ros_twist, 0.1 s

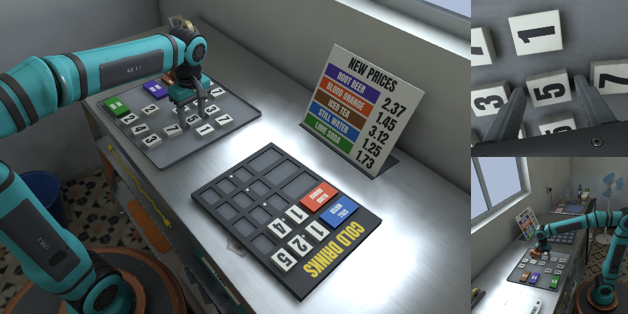R 508 96 23, -1 0 -100, -100 -2 1, 57. Camera 32 -649 730, 46 54 -70, 76 -65 0

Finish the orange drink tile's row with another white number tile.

twist: {linear: {x: 0.000, y: 0.001, z: 0.000}, angular: {x: -0.03, y: -0.03, z: 0.00}}
gripper: {position: 0.017}
